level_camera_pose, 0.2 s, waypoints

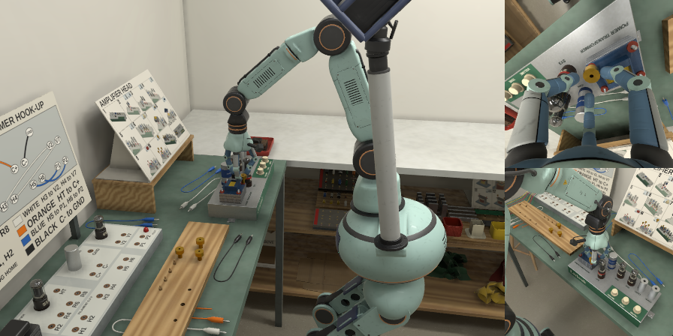R -53 689 1438, 1 100 4, -94 2 -33, 39, tips 0 -25 146, 31 10 148, -21 13 146. Base. Camera 1668, -1 42 91, 100 1 0
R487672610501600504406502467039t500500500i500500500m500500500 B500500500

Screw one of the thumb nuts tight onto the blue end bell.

R484672601501600505405502468033i488503498m499498500 B501500499
